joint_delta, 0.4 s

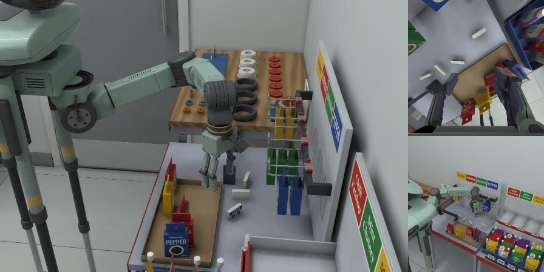R joints -30 104 77 99 75 100 -38, 688 -182 196, 2 -1 -100, -56 -83 -1, 74. Torso joints 614. Base. Camera 767 -1146 918, -11 85 -52, 99 12 0

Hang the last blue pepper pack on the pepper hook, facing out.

R618507530507467527651500 B500500500
